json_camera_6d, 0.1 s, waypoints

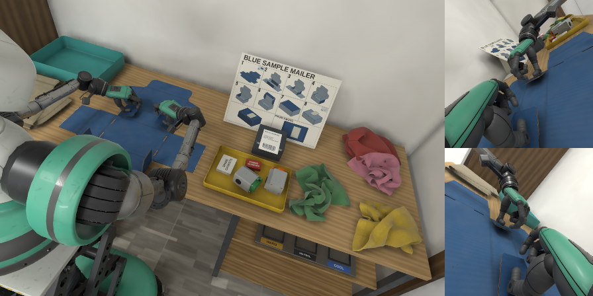R -262 -125 1172, -49 32 81, -61 -79 -6, 14, tips 17 26 107, 17 67 108, 7 43 74, -10 40 63, -21 39 57. L -372 -161 1185, 35 59 73, -94 27 23, 14, tips 17 -27 108, 17 -67 108, 7 -44 73, -10 -41 64, -21 -40 58. Base. Camera 854, 14 -65 -75
{"right": {"position": [-0.262, -0.125, 1.172], "rotation": [-0.623, 0.527, -0.578, -0.614, -0.788, -0.057], "gripper": 0.014, "thumb": [0.017, 0.026, 0.107], "index": [0.017, 0.067, 0.108], "middle": [0.007, 0.043, 0.074], "ring": [-0.010, 0.040, 0.063], "little": [-0.021, 0.039, 0.057]}, "left": {"position": [-0.372, -0.161, 1.185], "rotation": [0.061, 0.759, -0.648, -0.936, 0.269, 0.226], "gripper": 0.014, "thumb": [0.017, -0.027, 0.108], "index": [0.017, -0.067, 0.108], "middle": [0.007, -0.044, 0.073], "ring": [-0.010, -0.041, 0.064], "little": [-0.021, -0.040, 0.058]}, "base": [0.000, 0.000, 0.000]}

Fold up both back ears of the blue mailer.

{"right": {"position": [-0.217, -0.140, 1.140], "rotation": [-0.613, 0.536, -0.581, -0.660, -0.751, 0.004], "gripper": 0.027, "thumb": [0.017, 0.016, 0.108], "index": [0.017, 0.071, 0.108], "middle": [0.007, 0.044, 0.074], "ring": [-0.009, 0.040, 0.064], "little": [-0.021, 0.040, 0.058]}, "left": {"position": [-0.396, -0.198, 1.159], "rotation": [0.045, 0.759, -0.649, -0.962, 0.209, 0.177], "gripper": 0.027, "thumb": [0.017, -0.016, 0.107], "index": [0.017, -0.071, 0.108], "middle": [0.007, -0.044, 0.074], "ring": [-0.009, -0.041, 0.066], "little": [-0.021, -0.040, 0.059]}, "base": [0.000, 0.000, 0.000]}
